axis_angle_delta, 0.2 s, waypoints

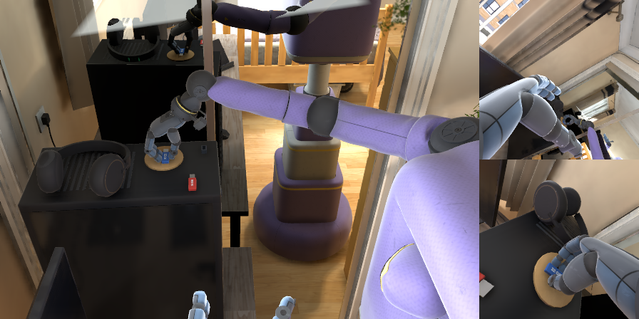R 591 -527 1328, 0 0 -100, 100 5 0, 14, tips 17 26 106, 26 55 106, 7 55 106. L 425 63 1542, -11 -99 13, -98 12 13, 83, tips 17 11 104, 26 -92 107, 7 -92 107. Camera 444 391 2008, -3 -80 -61, -100 3 1

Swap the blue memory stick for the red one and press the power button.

right position: 0.0 0.0 0.0; gripper: 0.0; thumb: 0.0 0.3 -0.1; index: 0.0 -0.2 -0.1; middle: 0.0 -0.1 0.0
left position: 0.0 0.0 0.0; rotation: -0.64 -0.77 0.01 0.1
